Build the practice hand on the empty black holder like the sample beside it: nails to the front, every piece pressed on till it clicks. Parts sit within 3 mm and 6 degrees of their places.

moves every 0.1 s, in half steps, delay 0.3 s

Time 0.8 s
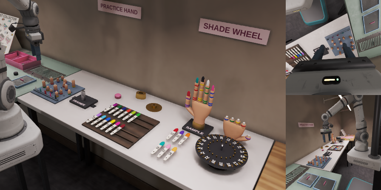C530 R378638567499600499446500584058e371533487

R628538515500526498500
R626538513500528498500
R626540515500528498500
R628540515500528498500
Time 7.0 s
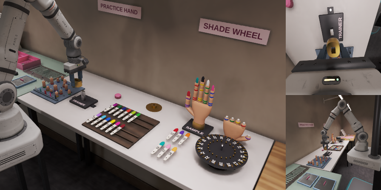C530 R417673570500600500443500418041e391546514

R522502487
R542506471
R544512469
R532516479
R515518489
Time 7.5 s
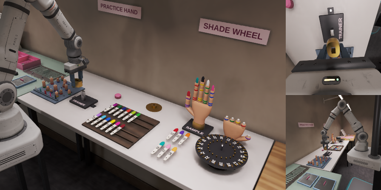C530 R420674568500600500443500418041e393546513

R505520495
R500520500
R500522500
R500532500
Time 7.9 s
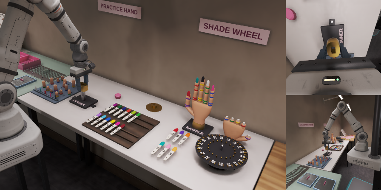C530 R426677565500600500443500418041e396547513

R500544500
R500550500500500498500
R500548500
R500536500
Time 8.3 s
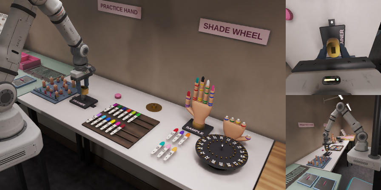C530 R426683565499600500443500418041e399551518

R500522500
R500510500
hold
hold
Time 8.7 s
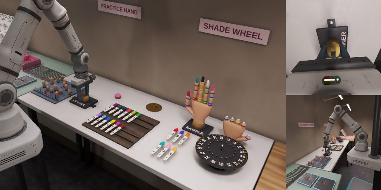C530 R426693565500600500443500418041e401555522

R500506500500500500517
hold
hold
hold
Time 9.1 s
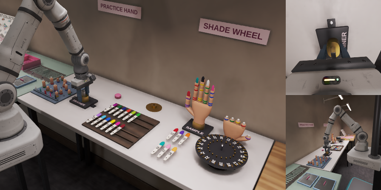C530 R426693565500600500443500418041e402555522

R499500498
hold
R500486500
R500458500
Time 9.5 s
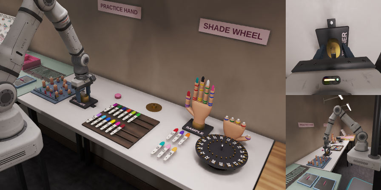C530 R426693565500600500443500418058e402555523

R487428501500490500492
R463404502500474500500
R433400507500456500500
R408408509500438500500
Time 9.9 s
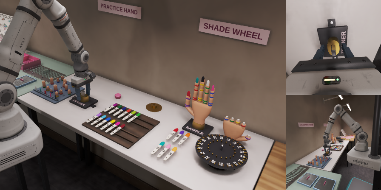C530 R425685565500600500445500417058e398550518

R391422512500424500500
R382430512500414500500
R378436513500408502500
R378440513498406501500
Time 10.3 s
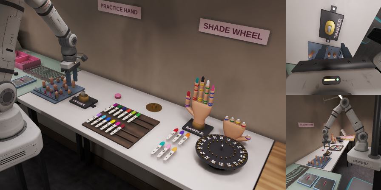C530 R406665566501600500485500401050e383540505

R378444515498408501500
R374446514500410502500
R374448514500418502500
R378450515500430502500
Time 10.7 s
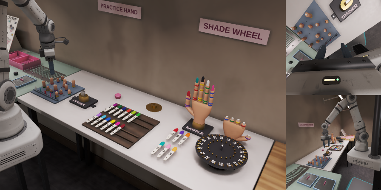C530 R380652569501600500551499414050e372536496

R394460513500448502500
R422472509500468502500
R455484506500484502500
R483494504
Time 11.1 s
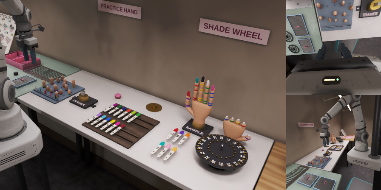C530 R355642571501600500587499450050e365535492

R496500501502498500500
hold
R500500500500500500500
B500500498
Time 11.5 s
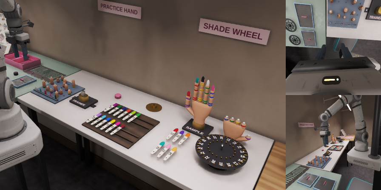C530 R349640572500600500590500457050e364535492

B499500492
B497500481
B495500468
R502500500 B493500455
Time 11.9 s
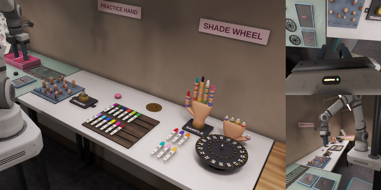C530 R349640572500600500590500457050e364535492

B491500443
R502500499 B490500432
B488500420
B487500410
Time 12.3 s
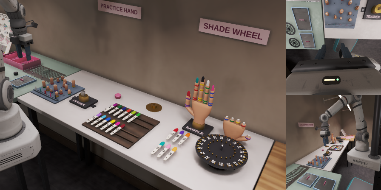C530 R357640571500600500587500450050e365535490

R502500500 B487501402
B486501394
B486502387
B484503382
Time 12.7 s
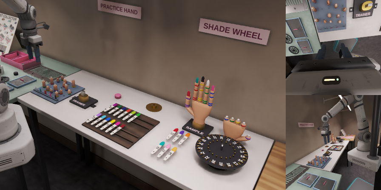C530 R372640566500600500577500436050e366535485

R498500501500502500500 B485501380
B485501379
B482505379
B484502386
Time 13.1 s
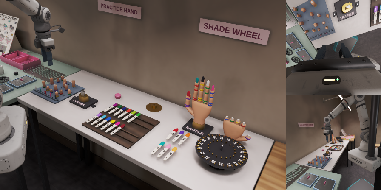C530 R392640556500600500560500420050e368535479

B488498394
B488501397
R494502507 B488502403
B492499415
